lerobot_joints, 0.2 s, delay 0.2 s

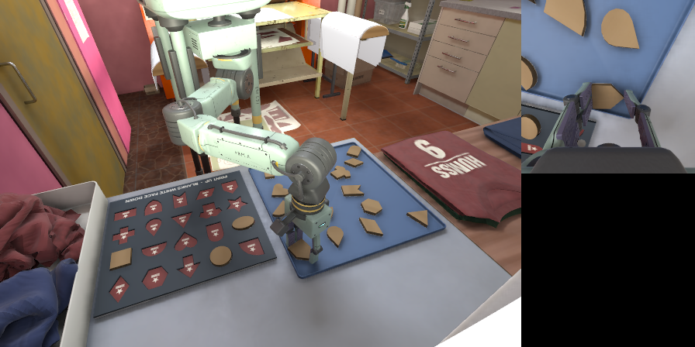R joints 50 96 -86 76 95 -96 -70, 820 -122 27, 0 0 -100, 99 11 0, 52. Torso joints 596. Base. Camera 1099 -360 558, -68 34 -65, 49 87 -5
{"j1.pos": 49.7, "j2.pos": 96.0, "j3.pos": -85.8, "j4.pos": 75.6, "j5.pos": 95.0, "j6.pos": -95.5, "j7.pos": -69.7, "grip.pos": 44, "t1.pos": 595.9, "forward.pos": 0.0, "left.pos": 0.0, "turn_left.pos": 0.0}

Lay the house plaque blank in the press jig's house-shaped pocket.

{"j1.pos": 49.7, "j2.pos": 97.0, "j3.pos": -84.7, "j4.pos": 75.3, "j5.pos": 95.6, "j6.pos": -96.9, "j7.pos": -69.8, "grip.pos": 39, "t1.pos": 595.9, "forward.pos": -0.2, "left.pos": -0.2, "turn_left.pos": 0.0}
